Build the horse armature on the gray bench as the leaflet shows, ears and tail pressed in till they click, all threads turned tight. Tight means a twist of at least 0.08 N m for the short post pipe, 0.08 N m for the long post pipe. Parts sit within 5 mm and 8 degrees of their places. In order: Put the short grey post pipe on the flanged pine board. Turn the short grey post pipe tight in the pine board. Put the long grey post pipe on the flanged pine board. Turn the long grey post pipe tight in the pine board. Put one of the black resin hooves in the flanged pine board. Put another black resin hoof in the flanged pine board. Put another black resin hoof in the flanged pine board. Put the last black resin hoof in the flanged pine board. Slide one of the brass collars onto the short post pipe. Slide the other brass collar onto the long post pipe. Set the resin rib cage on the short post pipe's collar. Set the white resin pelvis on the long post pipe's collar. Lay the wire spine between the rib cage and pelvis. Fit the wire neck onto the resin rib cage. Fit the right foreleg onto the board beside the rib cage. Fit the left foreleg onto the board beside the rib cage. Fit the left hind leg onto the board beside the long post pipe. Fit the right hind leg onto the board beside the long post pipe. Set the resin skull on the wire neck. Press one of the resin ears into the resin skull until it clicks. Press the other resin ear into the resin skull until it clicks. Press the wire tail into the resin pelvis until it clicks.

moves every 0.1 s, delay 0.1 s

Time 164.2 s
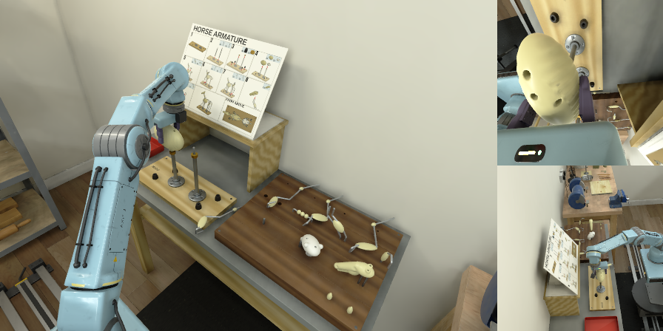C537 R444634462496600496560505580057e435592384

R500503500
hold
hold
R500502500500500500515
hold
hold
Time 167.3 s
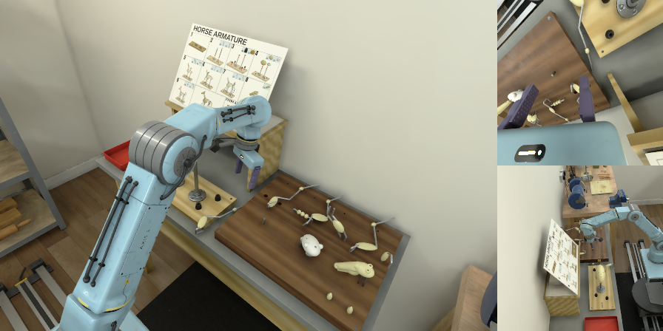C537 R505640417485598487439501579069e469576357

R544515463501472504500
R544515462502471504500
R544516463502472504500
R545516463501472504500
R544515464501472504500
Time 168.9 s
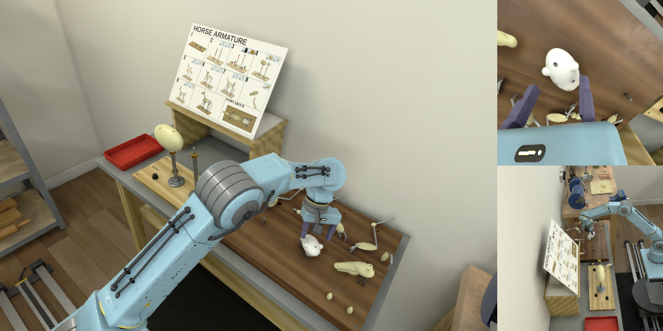C537 R549662381487596477401486494066e497587344

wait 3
R498509499499499501500
R497518497498499501491
R499520497498499501500
R500515497
R500509498499500500500
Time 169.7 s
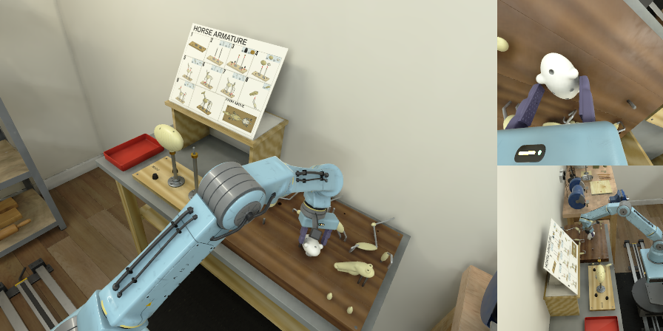C537 R548668380487596474401484493057e498589345

hold
R500500500
R500500500500500500460
R500500500500500500460
R500500500500500500460
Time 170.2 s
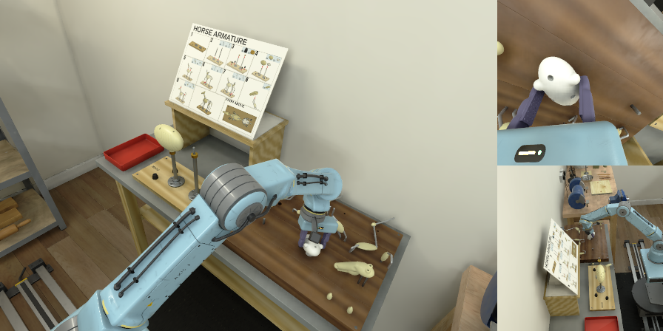C537 R548670380487595473401484493055e499590345

R500500500500500500490
R500499500500500500490
R500499500500500500490
hold
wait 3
R500491500
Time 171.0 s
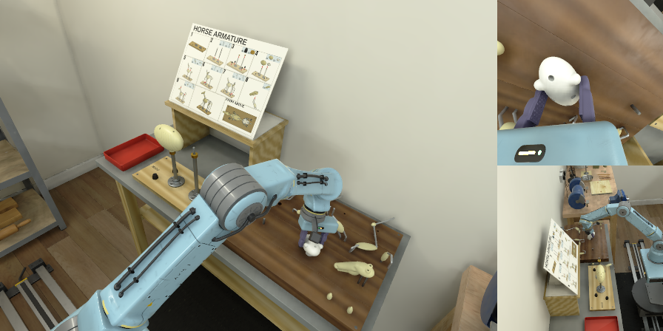C537 R549670380487595473401484493048e499590345

R500481500
R499473500
R499471501500501500500
R495475504500504500500
R489481509500509499500
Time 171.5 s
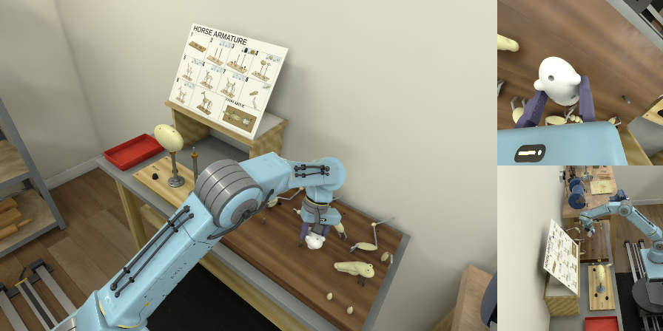C537 R548658380486596474401485495048e495586344

R480484517499517497500
R472482523499524496500
R466481528499528496500
R464480530499530495500
R463480531499531495500
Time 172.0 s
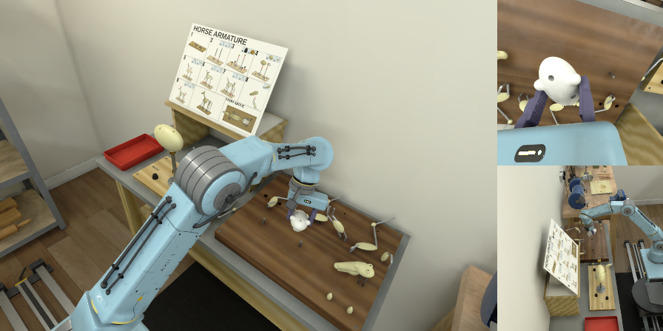C537 R534648391483596479406491534048e484579348

R462480531499532495500
R462479531499532495500
R463479531500531495500
R464480531500531495500
R464481530499531495500
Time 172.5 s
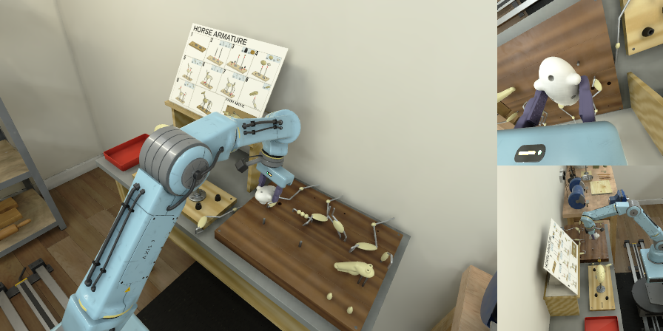C537 R515638405484598488437499578048e472574350

R463480531499532495500
R464480531499531495500
R464480531500531495500
R463479531500532495500
R463479531499532495500
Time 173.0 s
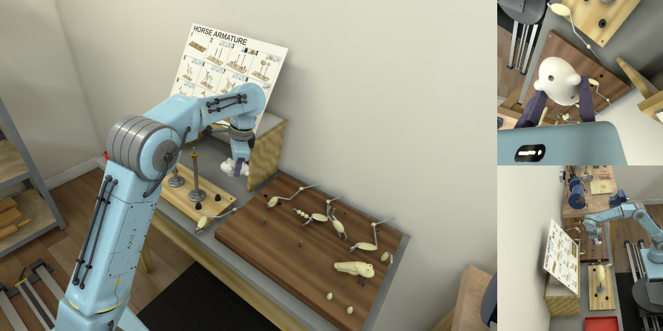C537 R492627423490599496498503600048e455570355

R464480531499532495500
R465481530500530495500
R468483526500527496500
R476490521500522497500
R482497515500516497500e493505509
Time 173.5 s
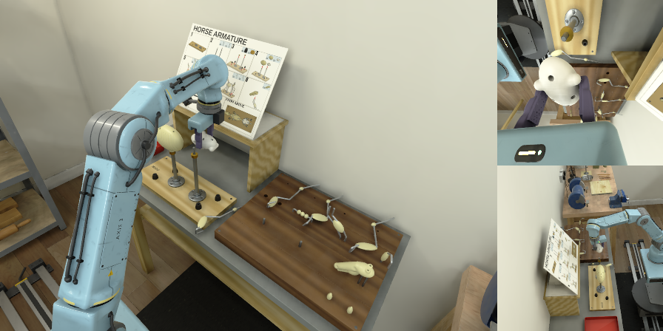C537 R473617438498600499552502586048e444573363

R490506508500509499500e497502504
R496512504500504500500
R498509501
R499503500
hold
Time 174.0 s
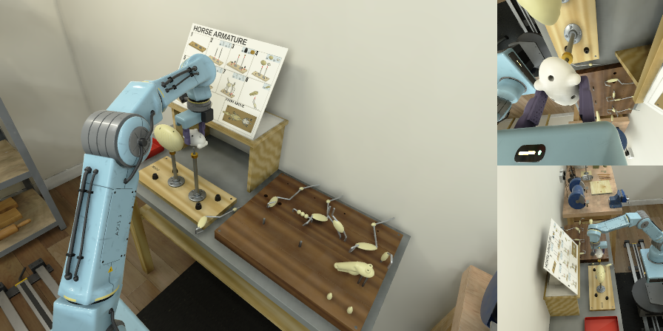C537 R469620441500600499562501579048e443574365

R501500500
hold
R501501499500500499500
R501504500
R501505500500499499500
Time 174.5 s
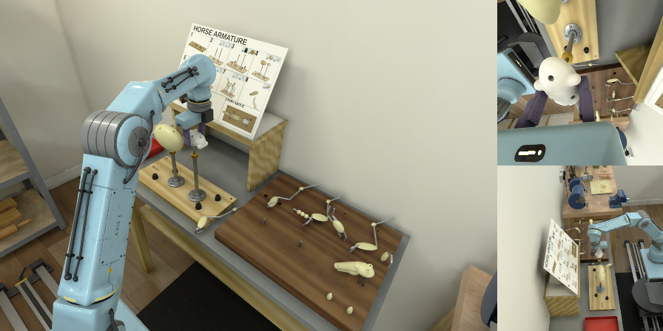C537 R469620441501600499562500579048e443574364

R501506499
R501505499
R500505500
R500505500
R500506500
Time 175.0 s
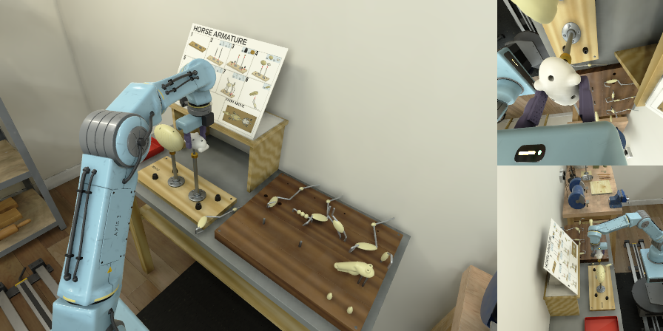C537 R470623440502600499561500579048e443574364

R500505500
R500505500
R500505500
R500505500
R500505500
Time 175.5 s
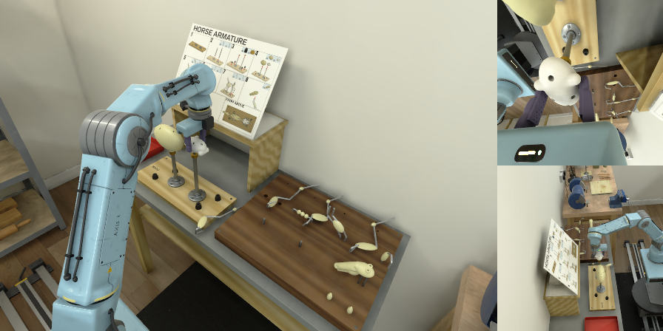C537 R470626440502600499561500579048e443574364

R500505500
R500505500
R500505500
R500503500
hold
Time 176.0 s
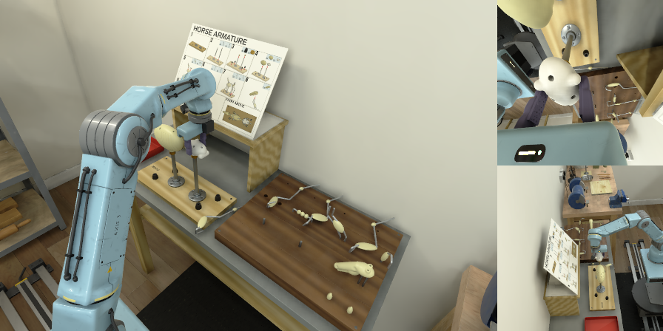C537 R470629440502600499561500579048e443574364

hold
R500500500
hold
hold
hold
R500500500500500500513
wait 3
R500499501
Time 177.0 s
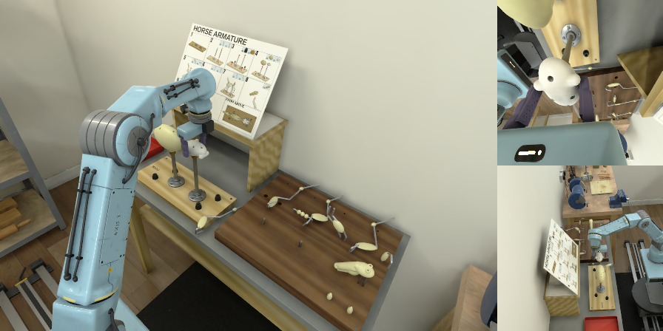C537 R470629440502600499561500579061e443574364

R502495502
R503489502
R502480501
R504478499
R512484496
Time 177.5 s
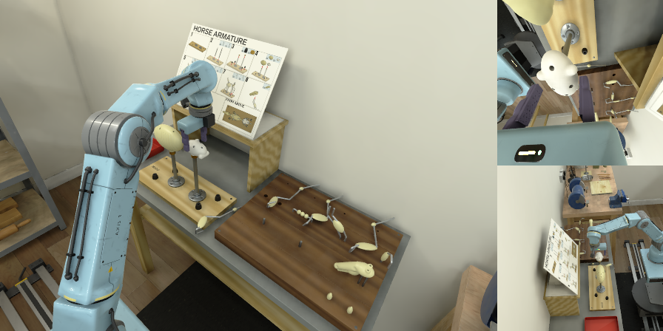C537 R470622441502600499561500579061e443574365

R523492492
R536497488
R546500485
R554501482
R557504480500501500495
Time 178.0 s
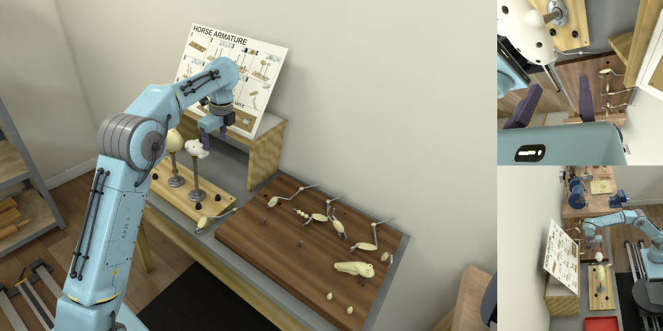C537 R492619435501600499561500579061e453576364

R557509480
R557515481500500500492
R555523481
R551529482500500500496
R546535484500501500500
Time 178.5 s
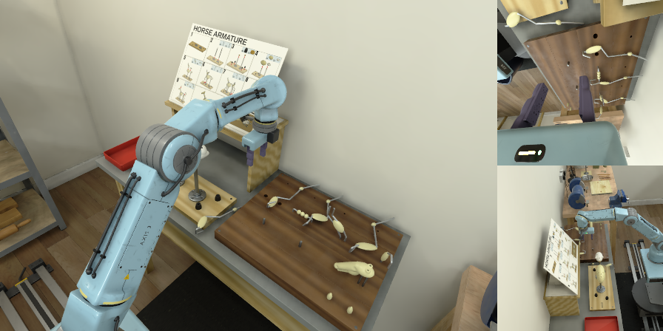C537 R519627427501600499561500579050e466580364

R545539485500501500493
R543541486
R542542485500500500492
R541543485
R538540487500500499496
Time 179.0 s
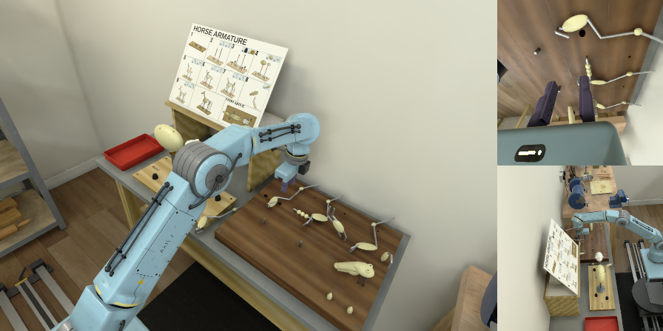C537 R546651419500600499562501579034e485594366

R532537489
R522532492
R512527496
R504519499
R501509500
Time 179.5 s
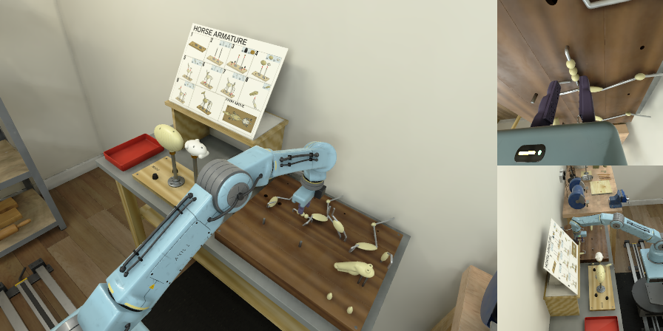C537 R556667416501600499562501579031e493603367

R500502500
hold
hold
R498505499500501501496
R497511499501501501489
R497513498
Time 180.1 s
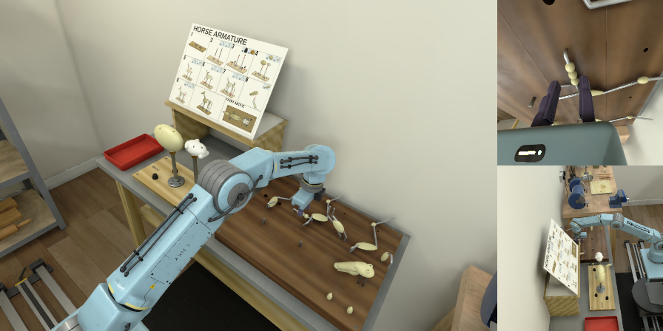C537 R556669416500600499562501578028e493603367

R498510498
R499505499
R499502500
hold
R500500500500500500480
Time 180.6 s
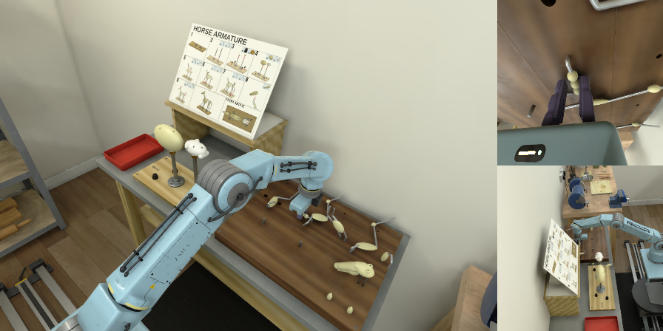C537 R555674415500600500562500578020e493603367

hold
hold
hold
R500500500
hold
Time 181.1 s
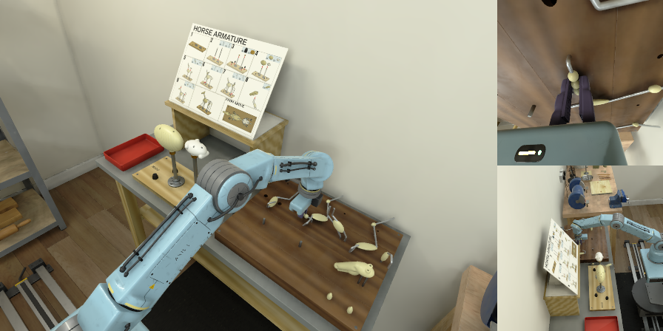C537 R555674415500600500562500578012e493603367

hold
R500491500
R500482500
R500474500
R499470501
R494463502499500500500
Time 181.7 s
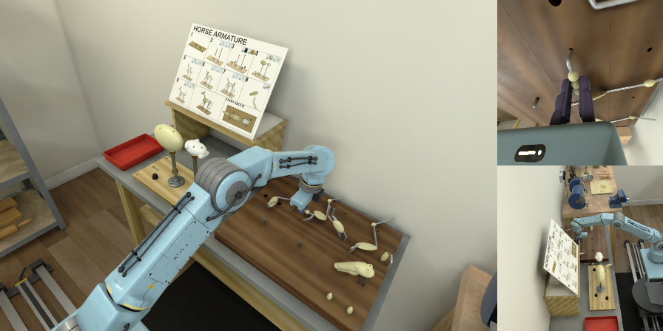C537 R555665415500600500562500578012e492600366

R487456505
R483451507
R481448507
R481447507
R480446507499500500500
